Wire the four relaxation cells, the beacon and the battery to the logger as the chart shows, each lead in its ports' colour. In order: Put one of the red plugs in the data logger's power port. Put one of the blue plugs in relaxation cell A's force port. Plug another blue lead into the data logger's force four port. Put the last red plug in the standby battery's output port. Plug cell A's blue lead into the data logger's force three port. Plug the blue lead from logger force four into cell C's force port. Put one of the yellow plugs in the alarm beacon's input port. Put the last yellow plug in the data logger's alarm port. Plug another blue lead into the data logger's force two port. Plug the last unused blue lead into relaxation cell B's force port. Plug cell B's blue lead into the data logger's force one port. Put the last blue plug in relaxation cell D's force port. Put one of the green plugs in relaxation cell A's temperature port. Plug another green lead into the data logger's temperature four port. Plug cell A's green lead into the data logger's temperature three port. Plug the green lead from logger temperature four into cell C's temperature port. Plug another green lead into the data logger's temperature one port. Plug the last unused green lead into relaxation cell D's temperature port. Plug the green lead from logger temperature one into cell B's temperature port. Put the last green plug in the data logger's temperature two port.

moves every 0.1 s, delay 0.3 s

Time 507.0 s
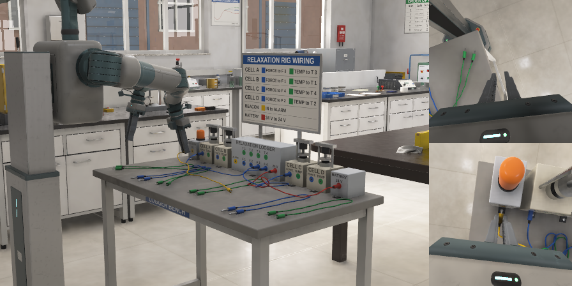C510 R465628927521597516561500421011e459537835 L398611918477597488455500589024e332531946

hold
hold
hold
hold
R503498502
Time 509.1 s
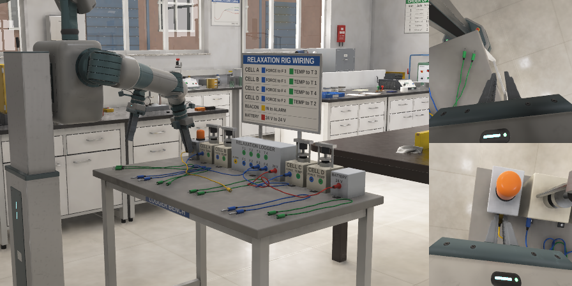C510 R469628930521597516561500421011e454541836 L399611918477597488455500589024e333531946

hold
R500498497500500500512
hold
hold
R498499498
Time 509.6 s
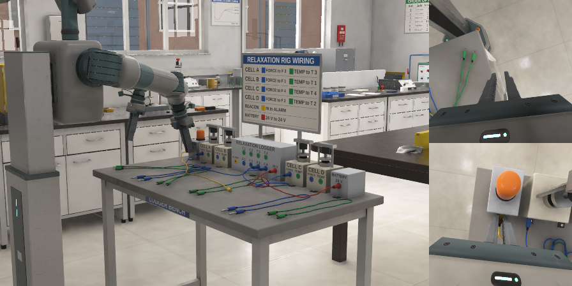C510 R469628929521596516561500421012e455540836 L398611918477597488455500589024e332531946

R498497498
R497494497
R496487494
R493479491500501500500
R490472483500503500500
R487469471500506500500
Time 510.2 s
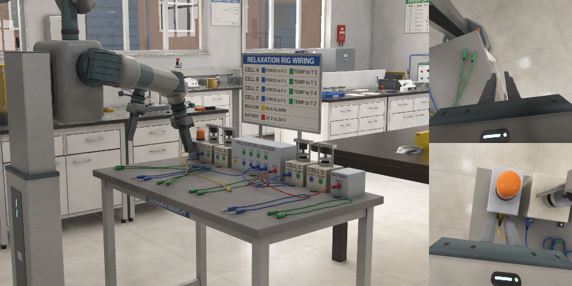C510 R469627929521597516561500421023e456540836 L398611918477597488455500589024e332531946

R489471455500510500500
R493476438500514500500
R501483423500519501500
R508489411500524501500
R515494405499528501500
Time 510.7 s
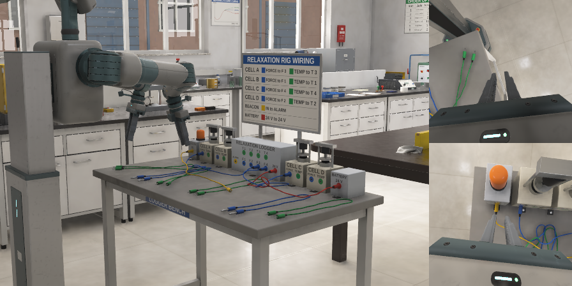C510 R465617920523596515555500417023e467531830 L398611918477597488455500589024e332531946

R520498402499531501500
R524500402499533501500
R527503402499535501500
R529504403499535501500
R531505403498535501500
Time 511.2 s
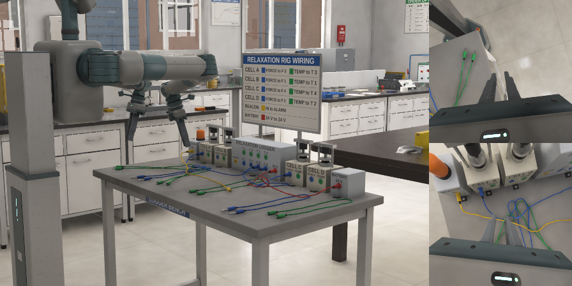C510 R469614885526596507524501403023e488523811 L398611918477597488455500589024e332531946

R532506404498535501500
R534507404499536500500
R535507405499536500500e524502424
R536508405499536500500
R536508406499535500500
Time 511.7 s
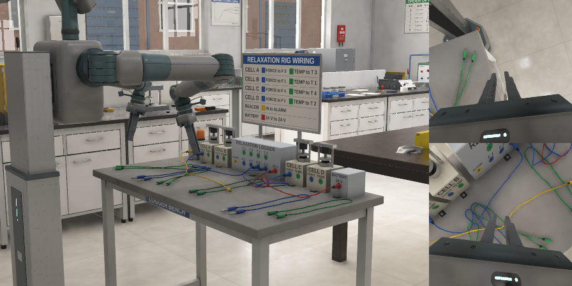C510 R480615851526597496481501402023e504523785 L398611918477597488455500589024e332531946

R537509407499535501500
R536509410499534501500
R535510416499533500500e499504420
R532510424499531500500e495502430
R528511433499528500500
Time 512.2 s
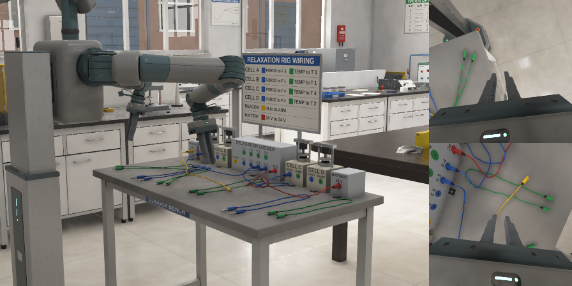C510 R495619814521597484437501422023e512524751 L398611918477597488455500589024e332531946

R524510444500524500500
R519511455500519499500
R514510468500514499500
R510510479500510499500
R505507488500506500500
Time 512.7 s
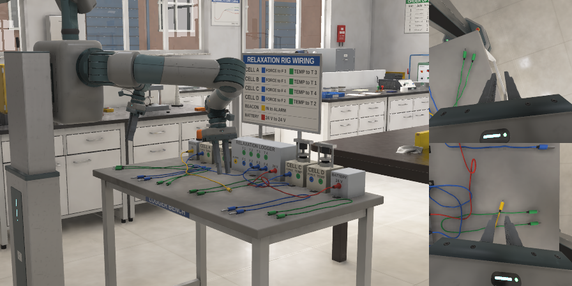C510 R509623783511597477410500457023e511526722 L398611918477597489455500589024e332531946

hold
hold
hold
hold
hold
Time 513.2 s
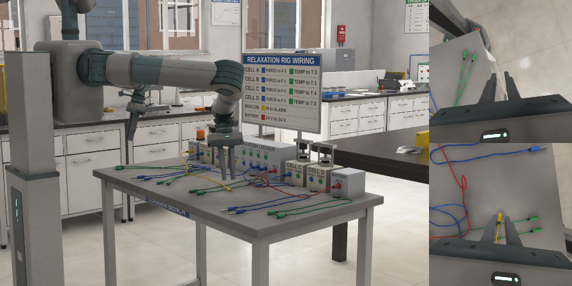C510 R512627776508597476405500468023e509527714 L399611918477597489455500589024e332531946

hold
R499500501
hold
R499500501
hold
R499499500
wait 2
R499509500500501500500
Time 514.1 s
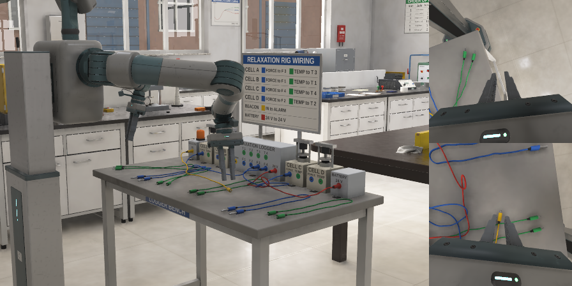C510 R512627776508597476405500468023e509528715 L398611918477597489455500589024e332531946

R499518500500502500500
R499525500
R499524500
R499519499500501499500
R499512499
hold
R499502500500500500500
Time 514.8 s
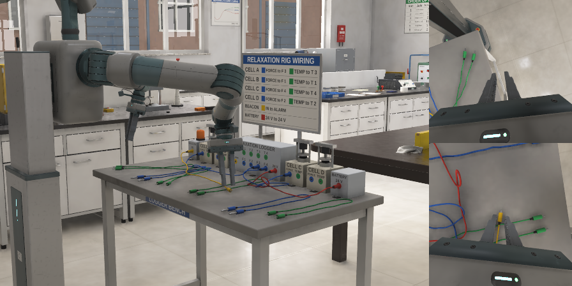C510 R512634777508597475405500470023e509531717 L399611918477597489455500589024e332531946

hold
R499500500500500500477
hold
hold
R500499499
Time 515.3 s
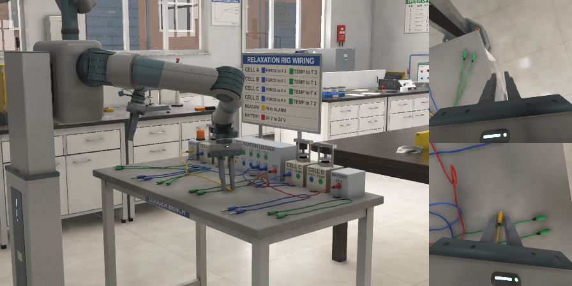C510 R512637777508597475405500470023e509533718 L398611918477597489455500589024e332531946

hold
hold
hold
R499493500e501495502
R498487503500498500500e502491503
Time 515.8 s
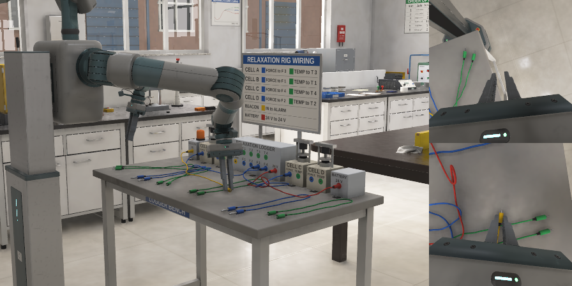C510 R512637777508597475405500470011e509533718 L398611918477597489455500589024e332531946

R496476512500492500500
R494468524500484500500
R491464544500471500500
R488465561499458500500
R486471576499447500500e509483563
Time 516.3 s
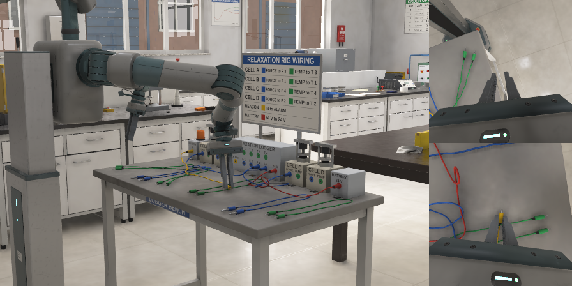C510 R512635777508597475405500469011e509531718 L399611918477597489455500589024e332531946

R486478584499440500500e506485569
R486486588500436500500e503486566
R488493591501434500500e499490565
R491500591501433500500
R495505591501434500500
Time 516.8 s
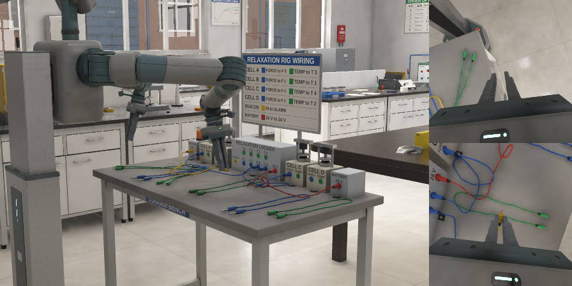C510 R508622802520596483438499422011e513524736 L399611918477597489455500589024e332531946

R502511589501439500500
R509516584501445500500
R518518571501458500500
R524516556502470500500
R524511538502483500500
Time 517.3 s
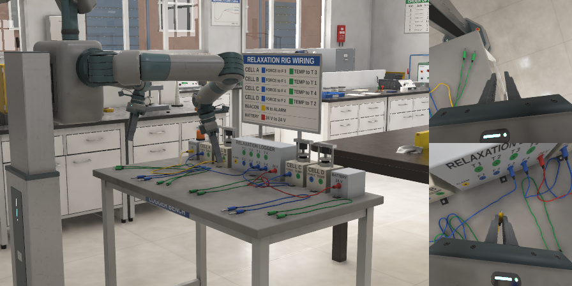C510 R505622838525597505523499403011e511522761 L398611918477597489455500589024e332531946

R520506523
R513502511
hold
hold
hold
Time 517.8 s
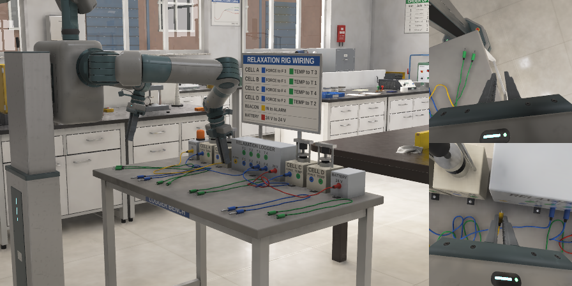C510 R512628861520597515561500421011e508526773 L398611918477597489455500589024e332531946

hold
hold
hold
R500499498
R500499497
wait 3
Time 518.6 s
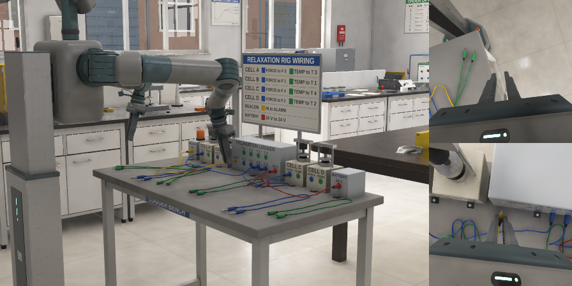C510 R514628862520597516561500421011e508527774 L398611918477597488455500589024e332531946

R504499501
R509499504
R510499506
R509499506
R508499505
R509499504
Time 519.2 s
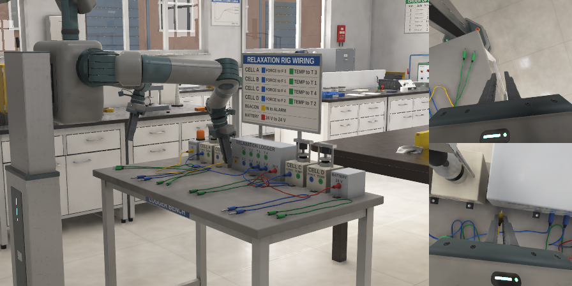C510 R515628862520597516561500421011e508527774 L398611918477597489455500589024e332531946

R510499505
R511499506
R511499506
R510499504501500498500
R503499499
